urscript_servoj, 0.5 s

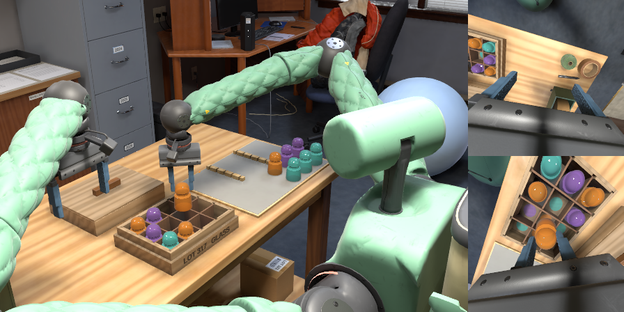R joints 123 38 -114 113 -67 79 -66, 685 -108 155, 0 -1 -100, 73 68 0, 40. L joints 127 57 -98 116 118 -103 60, 611 279 325, 0 0 -100, 0 100 0, 110. Torso joints 491. Base. Camera -214 875 883, 53 -73 -43, -81 -58 -2
servoj([2.1537, 0.6648, -1.9908, 1.9736, -1.1746, 1.3715, -1.1452]) # right
rq_move(162) # right
servoj([2.2218, 1.0016, -1.7047, 2.0175, 2.0633, -1.7912, 1.0479]) # left
rq_move(0) # left
set_torso([0.491])
set_base([0.000, 0.000, 0.0000])

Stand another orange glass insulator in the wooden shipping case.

servoj([2.1468, 0.6646, -1.9952, 1.9783, -1.1851, 1.3610, -1.1400]) # right
rq_move(185) # right
servoj([2.2205, 1.0038, -1.7053, 2.0199, 2.0617, -1.7892, 1.0475]) # left
set_torso([0.493])
set_base([0.000, 0.000, 0.0004])
